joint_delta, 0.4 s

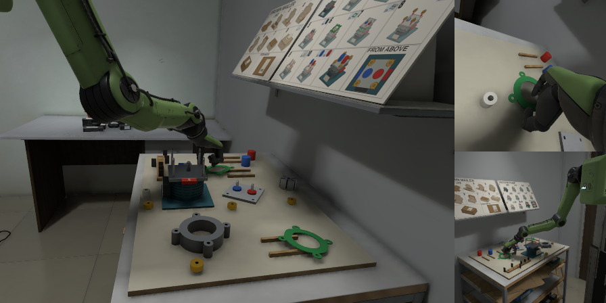R joints 2 23 77 -46 26, 479 -385 848, -2 -12 -99, 92 -38 3, 16, tips 17 25 106, 17 69 108, 6 44 75, -10 41 66. Torso joints 886. Base. Camera -362 -669 1193, 92 25 -30, 28 -96 7

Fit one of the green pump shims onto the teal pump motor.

R507494454548486501t500500500i500500500m500500500r500500500
